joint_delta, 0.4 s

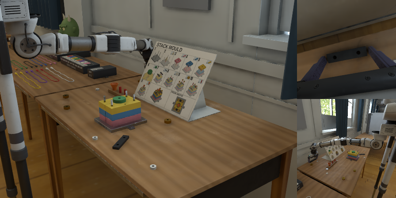R joints 8 84 -100 42 -99 64 -139, 981 154 16, 32 -2 -95, -4 -100 0, 110. Torso joints 659. Base. Camera -124 -1343 564, 54 77 -33, 82 -58 -2

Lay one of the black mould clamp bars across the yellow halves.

R499500500499500500499460 B500500500
